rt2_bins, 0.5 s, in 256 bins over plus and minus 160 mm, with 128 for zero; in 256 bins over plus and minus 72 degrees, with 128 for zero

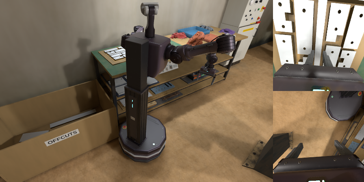R 302 -412 902, 0 0 -100, 0 100 0, 110. L 636 516 895, 0 0 -100, -37 -93 0, 28. Base. Camera -923 -574 1635, 65 46 -61, 58 -82 0

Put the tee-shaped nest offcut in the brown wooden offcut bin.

0 128 128 128 128 128 128 0 129 127 116 128 128 128 189 128 128 128
